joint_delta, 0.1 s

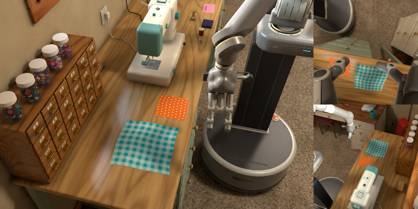R joints 6 29 -25 107 2 55 -63, 525 -232 211, 0 0 -100, 99 16 0, 70, tips 0 -57 176, 30 124 158, 0 36 165, -30 124 158. Torso joints 803. Camera 1350 -233 1022, -68 -19 -71, -26 97 -1

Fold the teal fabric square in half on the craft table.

R500536461484549498587483t500511496i500501499m500491495r500501499 T501
